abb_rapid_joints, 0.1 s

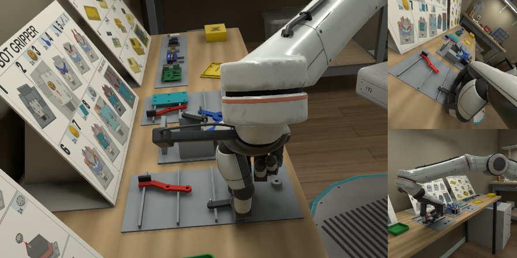R joints -28 64 39 -74 134 88, 691 218 811, 0 0 -100, -35 -94 0, 4, tips 24 49 154, 26 86 157, 9 62 105, -14 57 94, -30 55 85. Torso joints 411. Camera 914 695 1255, -28 -82 -50, -93 36 -9
MoveAbsJ [-28.0,63.6,38.9,-73.9,133.9,88.3], vmax, fine, tool0;
g_MoveTo 3.7;
Set_thumb [23.8,48.7,154.3];
Set_index [25.5,85.5,157.1];
Set_middle [8.6,61.8,105.4];
Set_ring [-13.9,57.2,93.8];
Set_little [-30.1,55.2,84.6];
Set_torso [410.9];

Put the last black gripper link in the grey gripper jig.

MoveAbsJ [-28.0,63.5,39.1,-73.7,133.5,88.5], vmax, fine, tool0;
g_MoveTo 1.2;
Set_thumb [24.8,50.7,154.3];
Set_index [25.6,82.5,156.1];
Set_middle [8.3,62.3,105.7];
Set_ring [-14.1,57.3,93.3];
Set_little [-30.4,55.0,84.7];
